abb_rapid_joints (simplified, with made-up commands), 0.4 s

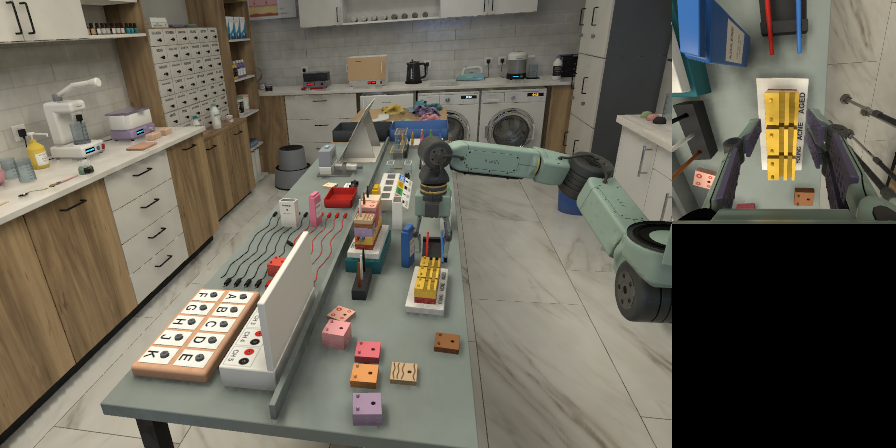R joints 59 105 -76 100 -73 101 109, 708 -51 108, 0 0 -100, -90 -44 0, 56. Torso joints 619. Base. Camera 171 870 631, 63 -67 -39, -75 -66 -6
MoveAbsJ [58.6,104.6,-75.9,100.4,-72.9,100.5,108.9], v10, fine, tool0;
g_MoveTo 56.2;
Set_torso [618.9];
Set_base [0.0,0.0,0.0];

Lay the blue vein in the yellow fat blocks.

MoveAbsJ [62.3,103.7,-82.0,87.4,-76.6,98.4,87.9], v300, fine, tool0;
Set_torso [617.7];
Set_base [0.1,-0.2,0.0];
